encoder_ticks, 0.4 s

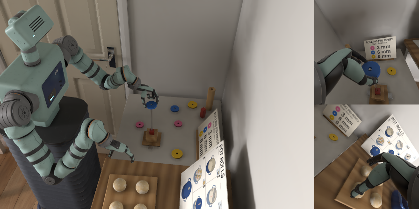R joints 22 15 -9 130 63 -141 76, 427 -191 242, 0 0 -100, 100 0 0, 81, tips 13 -10 103, 18 89 104, 3 90 105. L joints 30 17 -19 122 46 -123 118, 494 131 271, 29 -41 -87, -82 -57 0, 31, tips 12 -9 105, 13 -68 105, 5 -38 53. Torso joints 317. Base. Camera 712 -899 1262, -13 71 -69, 98 18 0
2301,2216,1946,3526,2761,448,2915,81,13,-10,103,18,89,104,3,90,105,2387,2244,1837,3439,2573,647,3396,31,12,-9,105,13,-68,105,5,-38,53,317,0,0,2048

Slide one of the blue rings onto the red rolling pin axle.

2301,2216,1946,3526,2761,447,2915,81,13,-10,103,18,89,104,3,90,105,2374,2255,1823,3431,2550,685,3388,16,13,-27,102,15,-49,102,5,-37,53,317,0,0,2048
